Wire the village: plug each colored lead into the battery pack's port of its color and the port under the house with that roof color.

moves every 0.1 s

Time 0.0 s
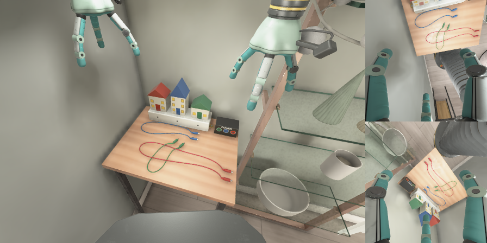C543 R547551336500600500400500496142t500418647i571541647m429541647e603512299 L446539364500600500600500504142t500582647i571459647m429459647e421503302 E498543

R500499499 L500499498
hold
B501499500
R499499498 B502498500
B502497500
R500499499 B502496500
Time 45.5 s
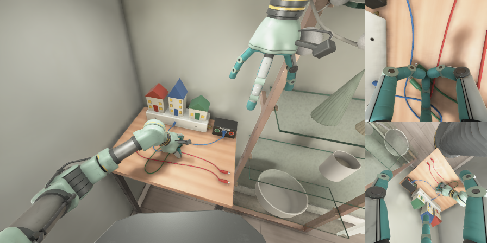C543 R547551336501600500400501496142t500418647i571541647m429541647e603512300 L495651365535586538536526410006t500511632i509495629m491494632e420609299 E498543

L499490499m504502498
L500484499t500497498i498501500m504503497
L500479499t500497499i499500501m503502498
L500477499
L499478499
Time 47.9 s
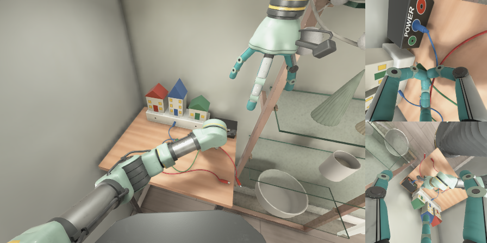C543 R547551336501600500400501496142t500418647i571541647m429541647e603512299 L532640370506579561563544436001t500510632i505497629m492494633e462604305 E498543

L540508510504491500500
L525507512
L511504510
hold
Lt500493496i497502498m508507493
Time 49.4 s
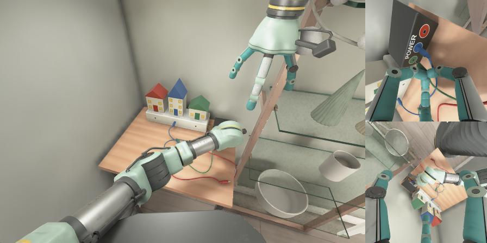C543 R546551336501600500400501496142t500418647i571541647m429541647e602512299 L541643375503578563566546441001t500509633i505497630m492493633e477598303 E498543

hold
L499499502502500499500t500492495i495503497m510508492
L500499505504501499500
L499500506i494503496
L498500505502500499500
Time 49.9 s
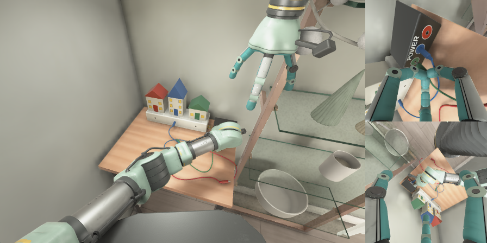C543 R546551336501600500400501496142t500418647i571541647m429541647e602512299 L541643377504575566566547442001t500509633i505497630m492493634e477598303 E498543

L497501504
L497501503
L498501503
L499500502
L500499502
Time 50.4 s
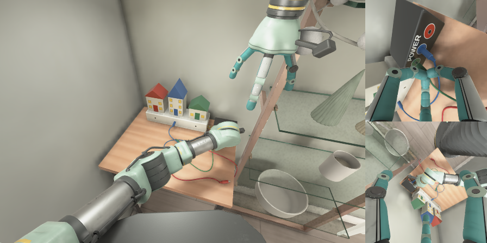C543 R546551336501600500400501496142t500418647i571541647m429541647e602512299 L541644378504575566567547442001t500509633i505497630m492494634e477597304 E498543

L500497502501500500500
L500497501504501499500t500490493i493504495m512509490
L500497501507502498500i492505494m513509489
L499498500511503497500t500489492i491506493m514510488
L499497500514504496500m515510487
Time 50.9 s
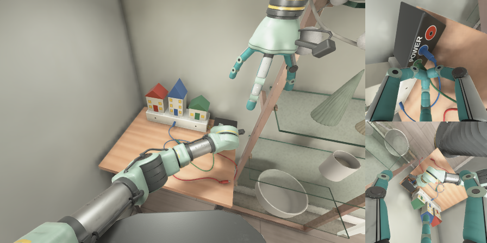C543 R547551336501600500400501496142t500418647i571541647m429541647e602512300 L541643379507569572567550445001t500509633i505497630m492494634e475599304 E498543

L498498501516504496500
L499498502515504496500e485509499
L500497505511503497500
L500497507
L500496510
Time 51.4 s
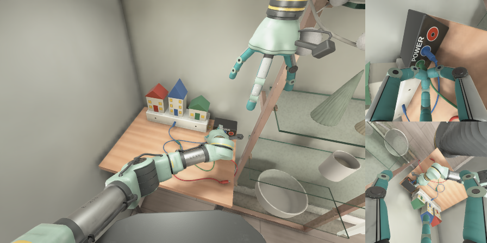C543 R547551336501600500400501496142t500418647i571541647m429541647e603512300 L541643380514557581567555450001t500510633i504498630m492494634e470604303 E498543

L500496511
L501496511
hold
L499497505
L499498501
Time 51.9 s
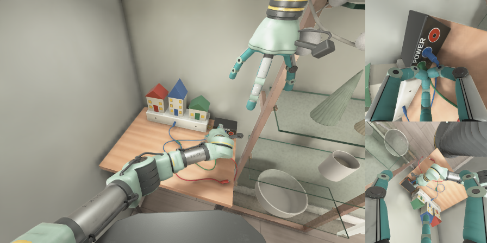C542 R547551336501600500400501496142t500418647i571541647m429541647e603512300 L542643381514557581566555450001t500510633i504498630m491494633e471603304 E498543

L499498499
L499499496
hold
hold
Lt500491494i494503496m511508491
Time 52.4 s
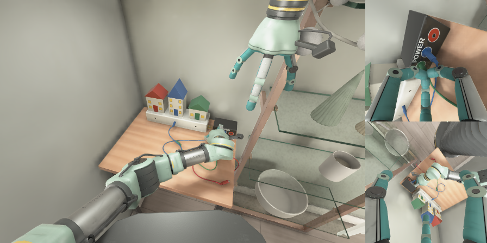C543 R546551336501600500400501496142t500418647i571541647m429541647e602512299 L542643380514556581567556450001t500510634i504497630m492494634e470604302 E498543

Li494503495
hold
Lt500490493i493504494m512509490
Lt500491494i494504495
Lt500490493i493504494
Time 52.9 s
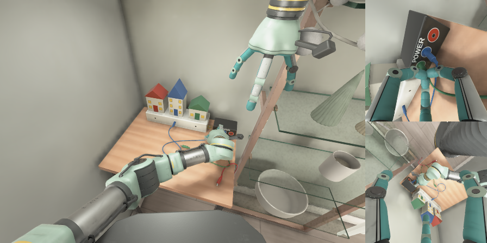C543 R547551336501600500400501496142t500418647i571541647m429541647e603512299 L542643380514556581567556450001t500509634i504497631m492493634e470604302 E498543

Lt500489492i492505493m513510488
Lt500488491i491506492m515511487
Li490506491m515511486
hold
hold
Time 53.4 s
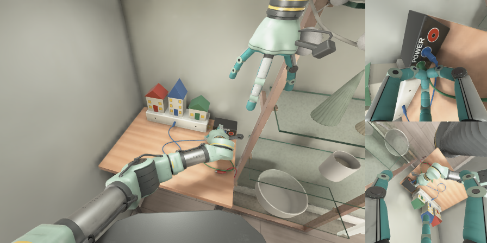C543 R547551336501600500400501496142t500418647i571541647m429541647e602512299 L542643380514557581567556450001t500509634i504497631m492493634e470604302 E498543

hold
hold
hold
hold
hold
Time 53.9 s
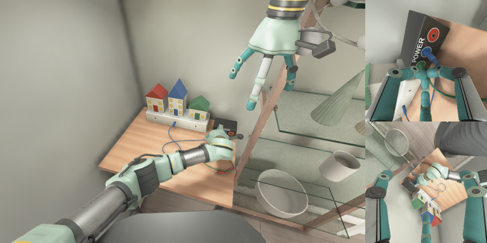C543 R546551336501600500400501496142t500418647i571541647m429541647e602512299 L542643380514557581567556450001t500509634i504497631m492493634e470604302 E498543

hold
hold
hold
hold
hold
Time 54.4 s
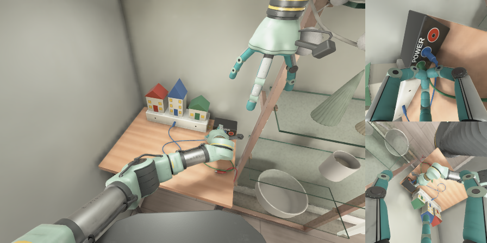C543 R547551336501600500400501496142t500418647i571541647m429541647e603512299 L542643380514557581567556450001t500509634i504497631m492493634e470604302 E498543

hold
hold
hold
hold
hold
